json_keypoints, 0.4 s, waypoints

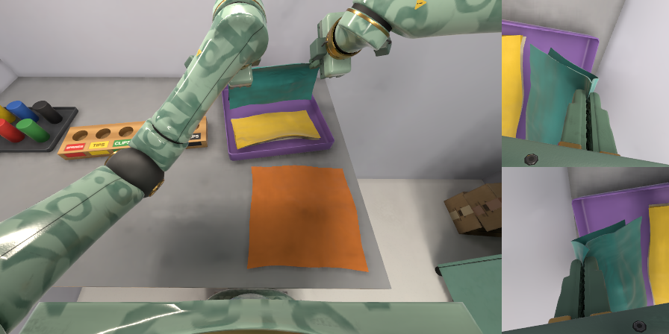R 676 -163 980, 68 11 -72, -71 -13 -69, 2. L 640 38 981, 68 11 -72, 71 12 69, 2. Base. Head 0 57. Camera 174 0 1269, 54 0 -84, 0 -100 0
{"right": {"points": [594.0, -176.0, 1067.4, 683.6, -161.8, 988.1, 667.8, -164.6, 972.8]}, "left": {"points": [558.0, 24.9, 1068.0, 648.0, 39.2, 989.0, 632.1, 36.4, 973.6]}, "base": [0.0, 0.0, 0.000], "head": [0.000, 1.001]}

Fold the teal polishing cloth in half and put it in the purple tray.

{"right": {"points": [638.7, -171.2, 1058.2, 730.4, -157.3, 981.3, 716.6, -159.8, 967.0]}, "left": {"points": [604.4, 31.1, 1057.5, 696.3, 46.3, 981.1, 682.6, 44.0, 966.8]}, "base": [0.0, -0.1, 0.000]}
